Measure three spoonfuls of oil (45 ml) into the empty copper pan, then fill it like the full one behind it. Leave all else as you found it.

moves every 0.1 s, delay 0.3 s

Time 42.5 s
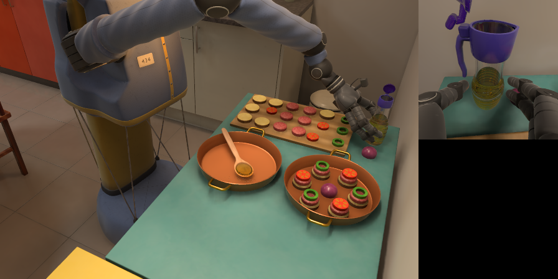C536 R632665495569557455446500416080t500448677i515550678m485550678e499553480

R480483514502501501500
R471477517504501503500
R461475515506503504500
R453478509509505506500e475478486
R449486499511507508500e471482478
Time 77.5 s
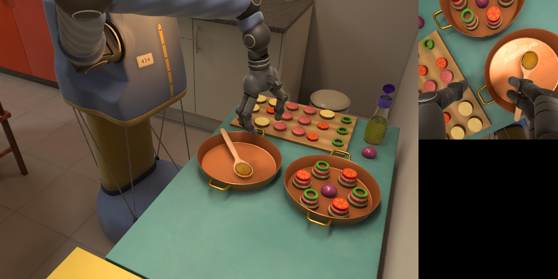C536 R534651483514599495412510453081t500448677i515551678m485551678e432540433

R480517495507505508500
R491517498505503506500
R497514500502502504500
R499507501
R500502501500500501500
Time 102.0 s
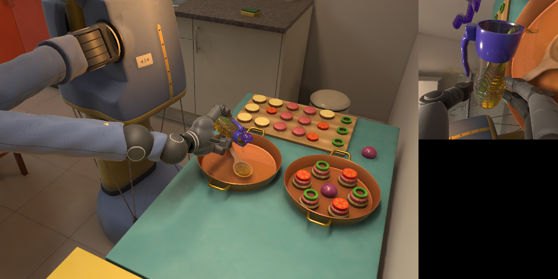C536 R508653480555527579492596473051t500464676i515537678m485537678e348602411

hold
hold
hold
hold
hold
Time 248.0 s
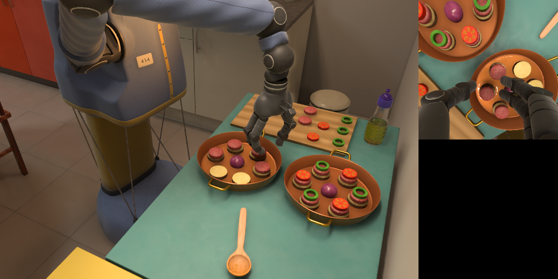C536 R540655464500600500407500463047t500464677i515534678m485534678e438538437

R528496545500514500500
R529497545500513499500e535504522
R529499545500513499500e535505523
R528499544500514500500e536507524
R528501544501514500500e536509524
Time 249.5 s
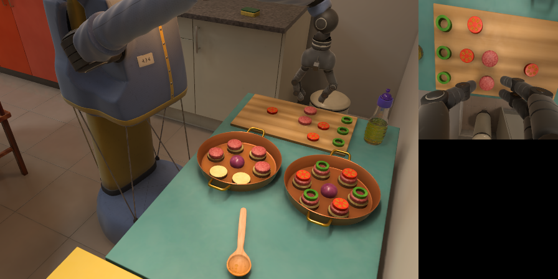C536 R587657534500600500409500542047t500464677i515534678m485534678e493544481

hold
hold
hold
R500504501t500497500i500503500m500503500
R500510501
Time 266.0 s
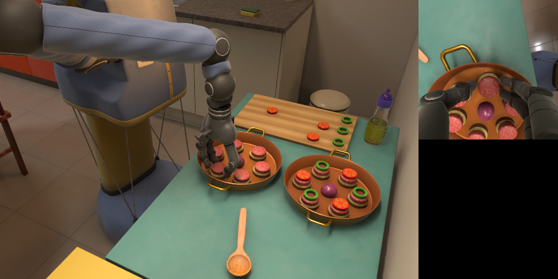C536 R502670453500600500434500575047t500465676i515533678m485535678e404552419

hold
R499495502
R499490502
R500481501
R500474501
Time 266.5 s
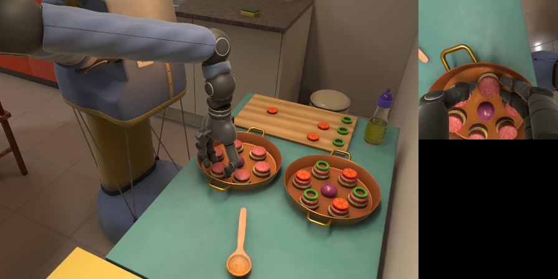C536 R502670453500600500434500575049t500464676i515535678m485535678e404552419

R500471502e492488506
R500472502e493487507
R500479502e495492504
R500487501e497496502
R500494500
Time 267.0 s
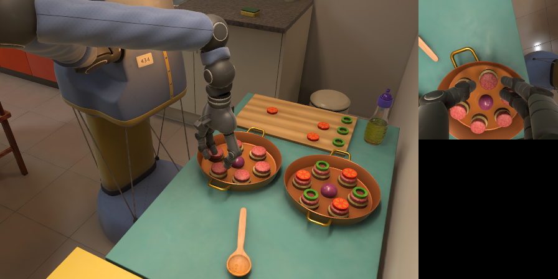C536 R502660454500600500434500575049t500464676i515535678m485535678e401548422

hold
R500499502
hold
hold
hold
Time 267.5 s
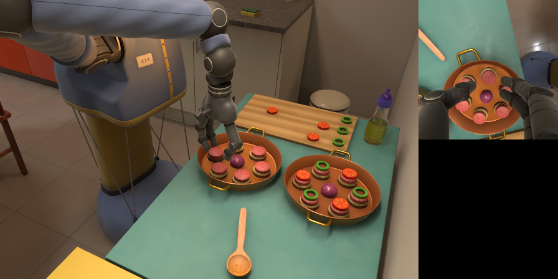C536 R502654453500600500434500575049t500464676i515535678m485535678e400544423

Rt500497502i500503501m500503501
Rt500484505i500516504m500516504
Rt500469505i500530504m500530504
Rt500454500i500545500m500545500
Rt500463496i500540496m500540496
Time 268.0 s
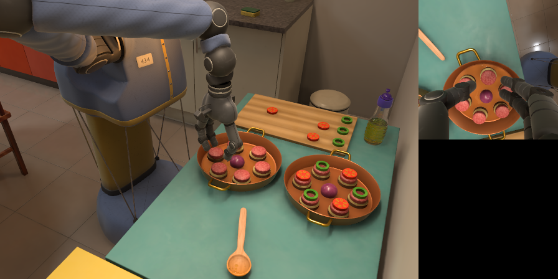C536 R502654454500600500434500575050t500463677i515535678m485535678e400544423

Rt500477495
hold
Rt500496498
hold
R503498503t500508500i500492500m500492500
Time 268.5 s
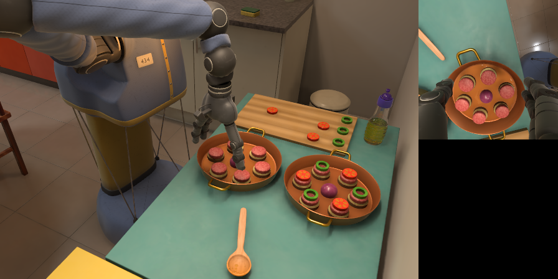C536 R502654454500600500434500575153t500412678i515588679m485588679e400544423

R509498506t500512500i500488500m500488500
R519498511t500511499i500489499m500490499
R531499518t500508499i500490499m500491499
R541498523t500506500i500489500m500490500e542494510
R546498526t500506500i500488500m500489500e547494513
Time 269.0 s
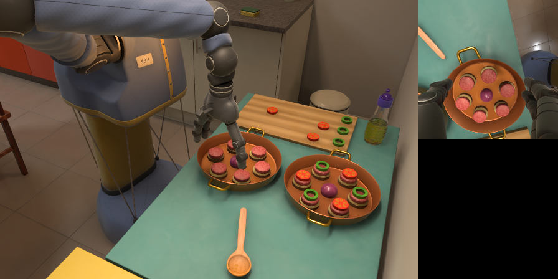C536 R504654454500600500434500575143t500416677i515582679m485582679e402544424

R547499526t500506500i500488500m500489500e548497514
R547500526t500507500i500488500m500489500e548500515
R548500527t500508500i500488500m500489500e547501516
R548500527t500508500i500488500m500488500e546502518
R547501527t500509500i500488498m500488500e546504519
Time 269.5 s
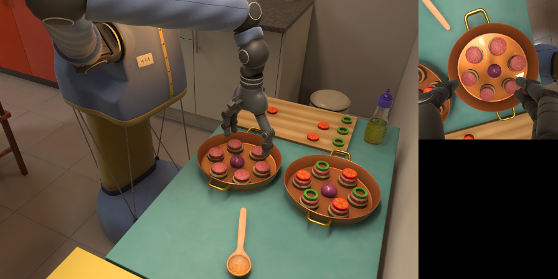C536 R525654466499600500434500575115t500428677i515564678m485566678e426541431

R547503526500499499500t500509500i500488492m500488496e545506520
R547504526t500509500i500488487m500488490e544507522
R547506526t500509500i500488485m500487483e544509524
R547506526t500509498i500496492m500490486e544510525
R547507526t500512491i500497496m500497493e543511527
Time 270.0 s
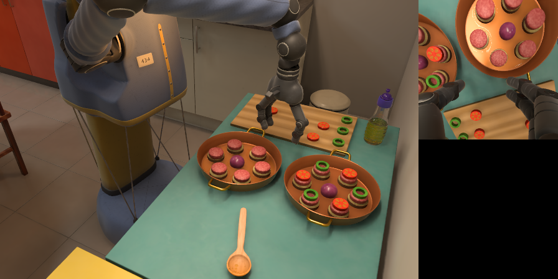C536 R552655480499600500434500575083t500441677i515544675m485548677e453541443

R541511523t500512486i500499498m500498498e538513524
R530518517t500512485
R517520510t500509496i500498498m500496498
R506517504t500497503i500499500m500499500
R500510501t500499498i500500501m500501500
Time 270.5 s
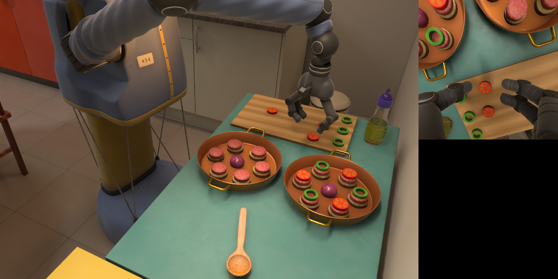C536 R577660493499600500434499575053t500459668i515534661m485534661e477545458

R499503501t500501499i500497500m500498500
Rt500509496i500493498m500494498
Rt500500499i500500499m500501500
Rt500499498i500503501
Rt500497498
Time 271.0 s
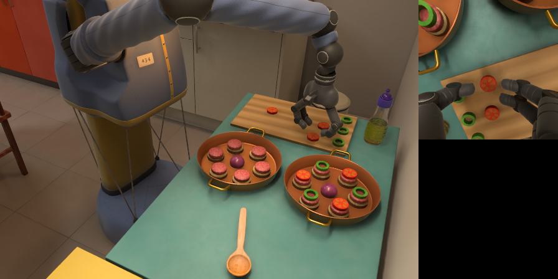C536 R581668496500600500434500575045t500464661i515532660m485532660e482551459

hold
R500502501i500501500
R500507501
R500512501
R500516501
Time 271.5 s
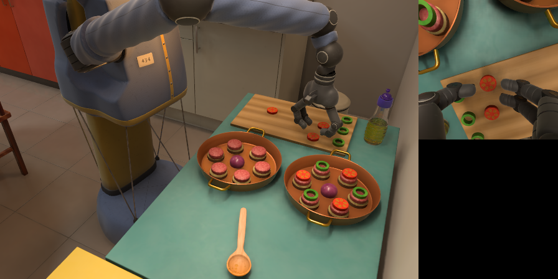C536 R582668496500600500434500575044t500466659i515532660m485532660e482551459

R500515501
R500510501
R500505502
hold
hold
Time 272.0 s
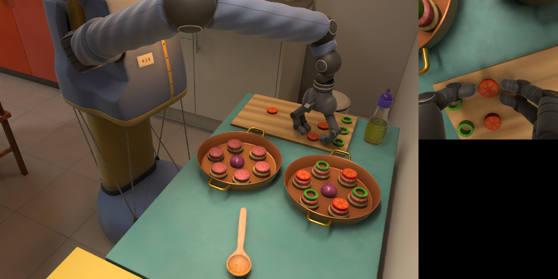C536 R582675496500600500434500575045t500465658i515532660m485533660e484555458

R500500501t500502500i500496500m500496500
Rt500503500
Rt500506500i500496500m500496500
Ri500496501m500496501
Rt500504501i500496501m500496501
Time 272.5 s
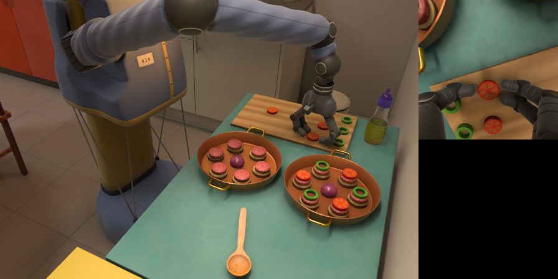C536 R582676496500600500434500575044t500466658i515532660m485532660e484556458

Rt500503501i500496501m500496501
Rt500498500i500499500m500501500
Rt500500499m500499499
Rt500502498i500499499m500498499
Rt500502499
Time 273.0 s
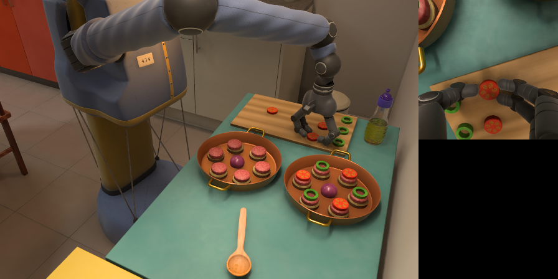C536 R582676496500600500434500575033t500471659i515526660m485526660e484556458

Rt500503500i500498500
Rt500502500m500498500
Ri500498500
R499498501m500497500
R499493501i500498500
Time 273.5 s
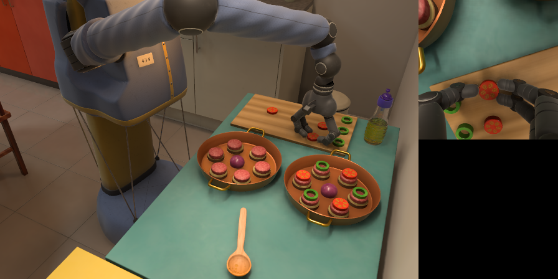C536 R582676496500600500434500575032t500471658i515526659m485526659e484556458

R500486501t500503499
R500473501500499500500e495485506
R497463500500497500500e491478507
R486461492500494500500e481477499
R475468482500491500500
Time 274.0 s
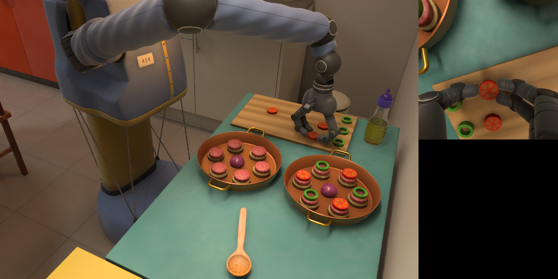C536 R582674496500600500434500575031t500472658i515525660m485525660e483554458

R466480473500490500500i500497499m500497499
R461490470500491500500
R459495469500491501500e463492476
R459496470500490501500e462492478
R459496470500490501500e462495479
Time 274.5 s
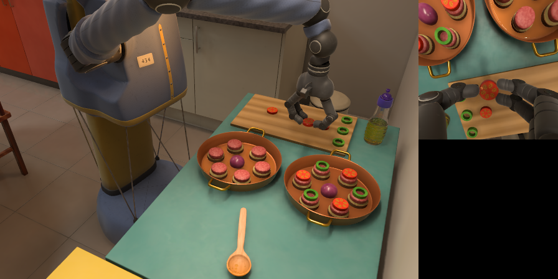C536 R572657488501600500425501566030t500472658i515524660m485525660e470543454

R459498470500490501500e461498479
R459499469499490501500e461499480
R459500469499490501500e460499481
R459502469500491501500e460501482
R460502470500490501500e460502483
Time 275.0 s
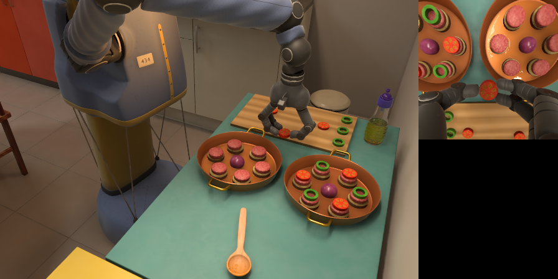C536 R549656471501600500414500551029t500472658i515524660m485524660e447539441

R460503470499490501500e460504484
R462505472499491500500e462505486
R471514479500492500500
R483522488500493501500
R493523496
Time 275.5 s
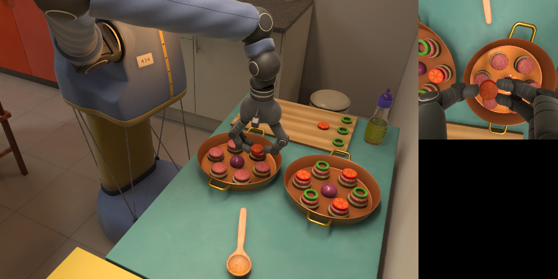C536 R527658453501600500406501534029t500473658i515523660m485524660e423539431

R499520500499498501500
R500514501
R500510501
R499505501
hold
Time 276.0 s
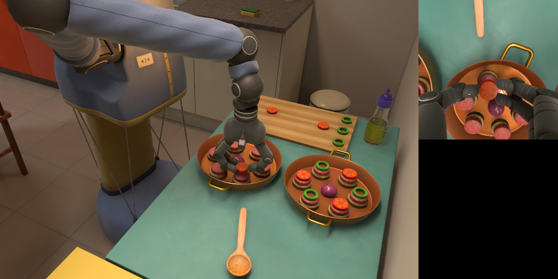C536 R518668446500600500403500524029t500473658i515523660m485524660e417544426

hold
hold
hold
Rt500501500i500499500m500499500
Rt500499500i500499500m500499500
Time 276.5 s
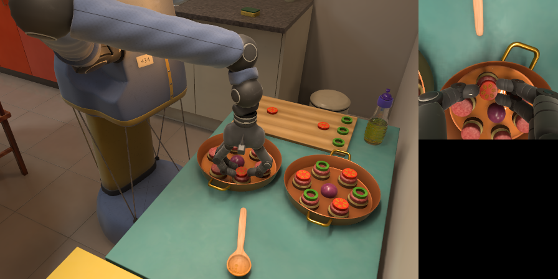C536 R518671446500600500403500523029t500473658i515523660m485524660e418546425

Rt500498500i500502500m500502500
Rt500497500i500503500m500503500
Rt500496501i500505500m500504500
Rt500497500m500503500
Rt500499500i500503500m500503500
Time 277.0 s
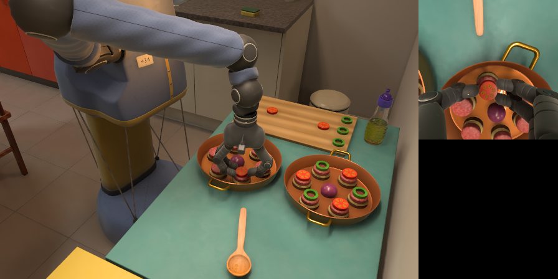C536 R518671446500600500403500523030t500471658i515524660m485524660e418546425

Ri500502500
hold
hold
hold
hold
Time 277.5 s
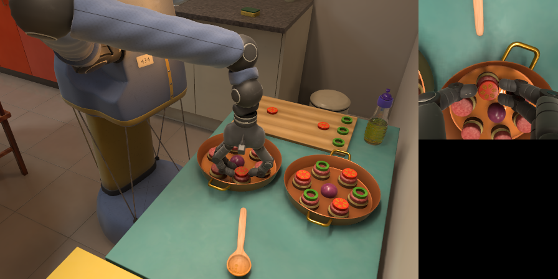C536 R518671446500600500403500523039t500468658i515529660m485529660e418546425

R500492501
R501485502e497493503
R507476507e501488507
R515471513e509487510
R527479521500500500500e524490513
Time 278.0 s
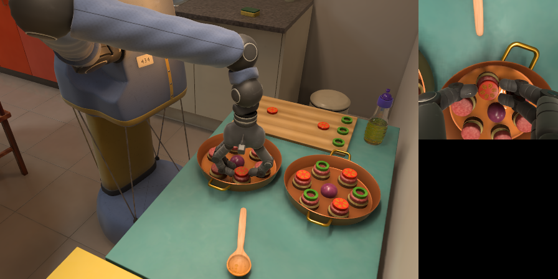C536 R518671446500600500403500523039t500468659i515529660m485530660e418546425

R537491529e538495514
R542498532e544499515
R542498533e544501516
R541498533e543502517
R541498532e542503518
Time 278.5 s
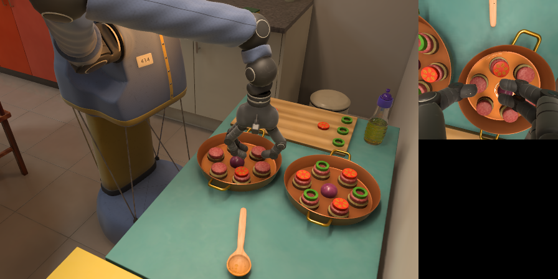C536 R529660454500600500403500523039t500468659i515529660m485530660e427539432

R542499532e542504520
R541500532e541505521
R541498533e540506523
R541498533e540507524
R541499533e540508526
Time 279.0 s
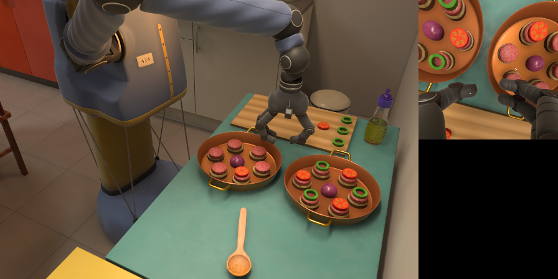C536 R552660472500600500403500523039t500468659i515529660m485530660e452539443

R542499533e539508528
R542499532e538509530
R541499532e537510531
R541499532e536510533
R541498532
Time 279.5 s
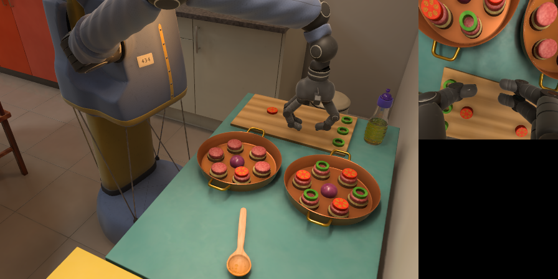C536 R576660489499600500403499523039t500468659i515529660m485530660e474541459

R542499533
R542500533
R541499532
R539500531
R531508525
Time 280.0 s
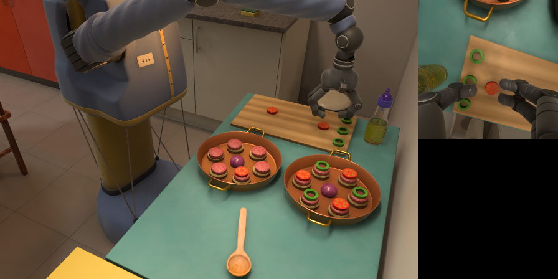C536 R599660506499600500403499523039t500468659i515529660m485530660e494546479

R521516518
R510517508
R502513502
R499506500
hold
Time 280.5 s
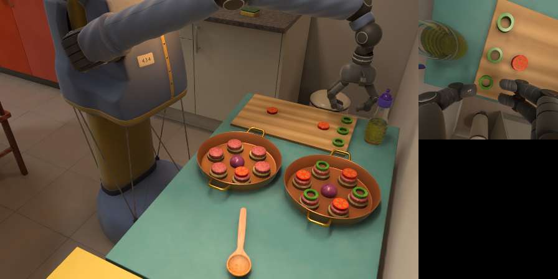C536 R617664520499600500403499523039t500468659i515529660m485530660e509555499

hold
R499498500
hold
hold
R499504501t500499500i500502500m500502500
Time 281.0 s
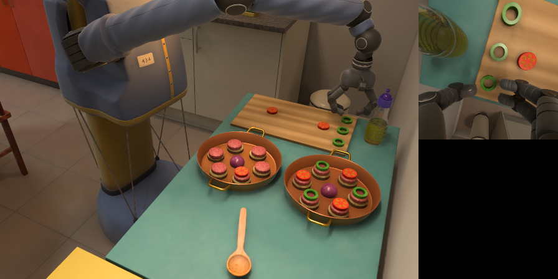C536 R618668521500600500403500523039t500468659i515529660m485530660e510558499

R499510501
R499515501m500501500
R499517501
R499513501
R499507501
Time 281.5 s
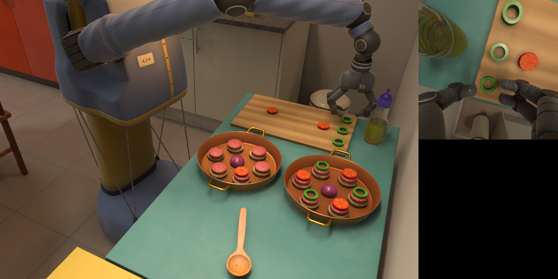C536 R618670521500600500403500523041t500468658i515531660m485531660e511559498

R499502501
hold
hold
R500501501
R500502501
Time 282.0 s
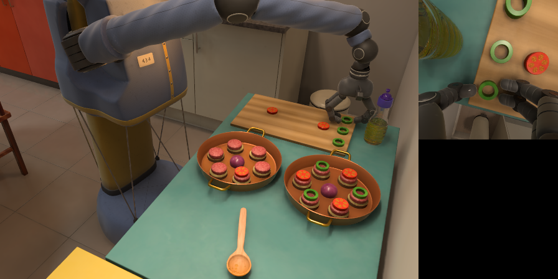C536 R618676521500600500403500523041t500468658i515531660m485531660e512562497

R499499501
hold
hold
hold
Rm500501501
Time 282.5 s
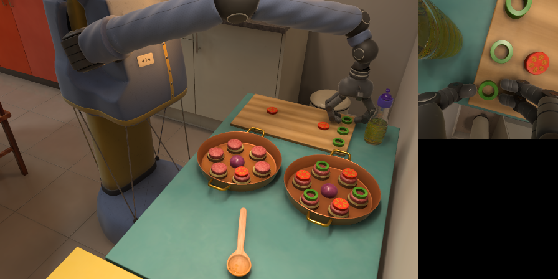C536 R618676521500600500403500523041t500467658i515531660m485531660e512562497

Ri500500501
Rt500506500i500495500m500496500
Rm500495500
Ri500495500m500495500
Rt500502500i500495500m500495500
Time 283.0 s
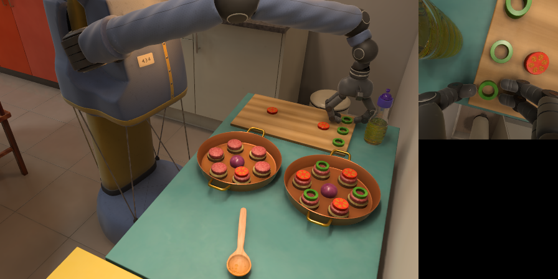C536 R618676521500600500403500523042t500467658i515531660m485531660e512562497

Rt500502500i500495500m500495500
Rt500497500i500495500m500501500
Rt500499500i500500499m500499500
Rt500501499i500500499
Ri500501500
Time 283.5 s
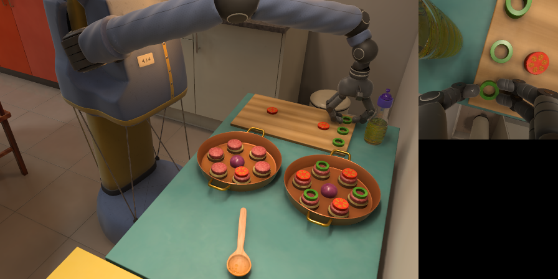C536 R618676521500600500403500523029t500473659i515524660m485525660e512562497

Rt500502499i500499500m500498500
hold
Rt500502500
hold
R500497501i500499500
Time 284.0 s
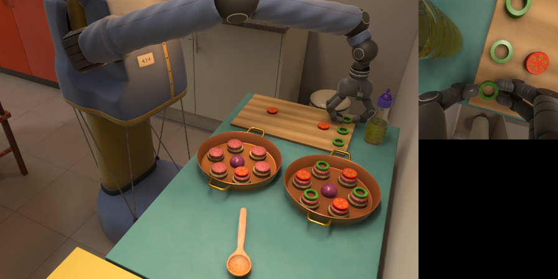C536 R618676521500600500403500523029t500473658i515523660m485525660e512562497

R500492501m500498499
R499483500t500502499m500497499
R498470500
R494461499
R479465494500499500500
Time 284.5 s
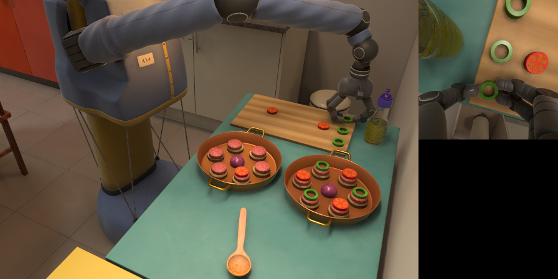C536 R618675521500600500403500523028t500473659i515523660m485524660e512562497

R463474487
R453486482501499501500i500498499
R450495482501499501500t500502499
R449500482t500503499m500497499e466489458
R449499483500499501500
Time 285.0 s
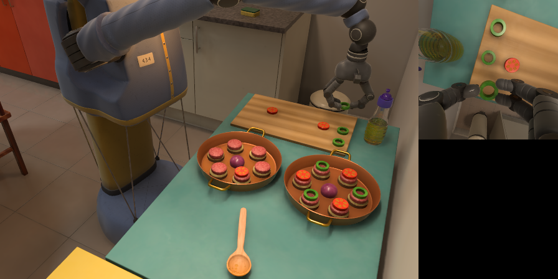C536 R610659518501600499403501523028t500473658i515523660m485524660e503550491

R449499483500499501500i500499500
R449500482500499501500
R449500482500499501500
R449499483500498501500e463494468
R449499483e461494470
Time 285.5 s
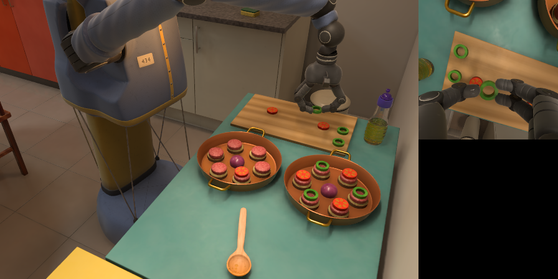C536 R582658508501600500402501521027t500474658i515522659m485524660e483542467

R449499483e461497471
R449500483500499501500e460499473
R450500482e459499474
R450499482500499501500e458500475
R450498483e457500477
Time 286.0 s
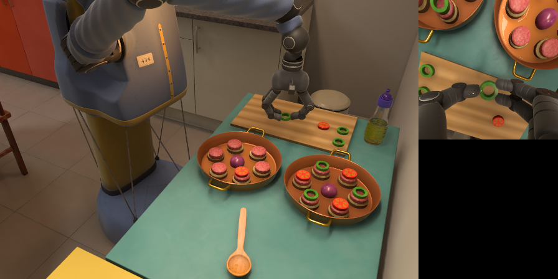C536 R554658498501600500402501519027t500474658i515522659m485524660e460539449

R450500484500499502500e456502478
R453503485e459505480
R464512488500499501500e471509483
R478521492500499501500
R490524497
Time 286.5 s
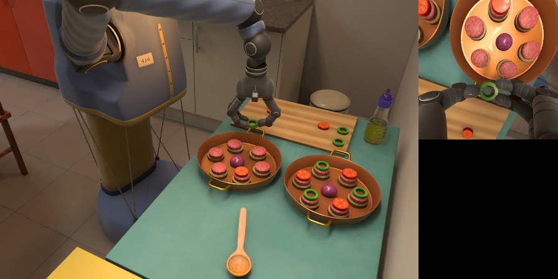C536 R527658488501600500401501517027t500474658i515522659m485524660e436538436

R498521501
R500515502
R500510501
R499504501
hold
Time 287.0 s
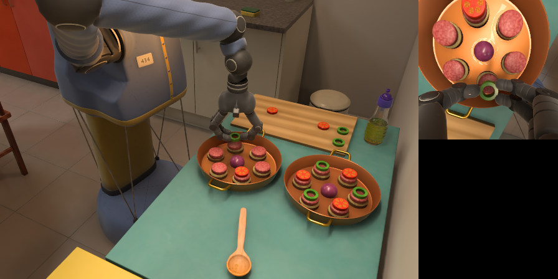C536 R516669484500600500401500516027t500474658i515522659m485524660e429544429

hold
hold
Rt500501500m500498500
Rt500500501i500499500m500499500
Rt500498500i500501500m500501500
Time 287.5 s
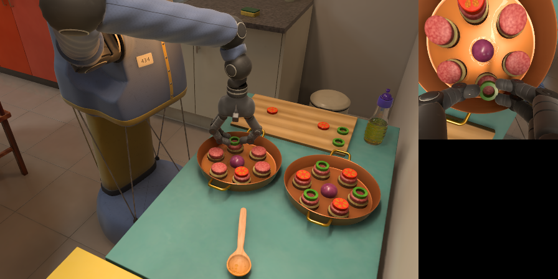C536 R515671484500600500401500516027t500474658i515522659m485524660e430546429

Rt500497500i500503500m500503500
Rt500496500i500505500m500504500
Rm500504500
Rm500502500
Ri500503501
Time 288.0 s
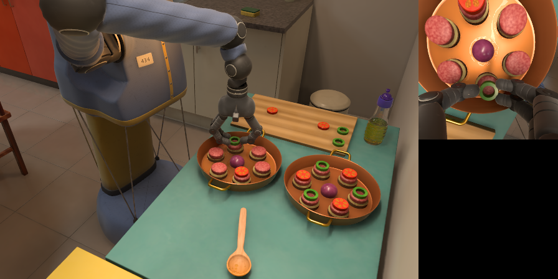C536 R515671484500600500401500516030t500472658i515523659m485525660e430546429

hold
hold
Ri500501500
hold
hold
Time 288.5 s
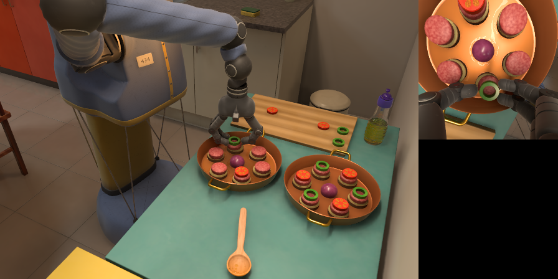C536 R515672484500600500401500516037t500469658i515528660m485528660e430546429

hold
R500493501
R501485502e495492503
R504475508500503500500e497486508
R510469516500507500500
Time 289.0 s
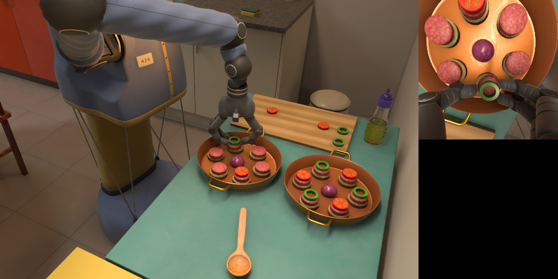C536 R515671484500600500401500516037t500469658i515528660m485528660e430545429

R519476528500509500500
R526487538500510500500
R530494543500510501500e542495522
R530496544500510500500e542495524
R529497545500510500500e541499523
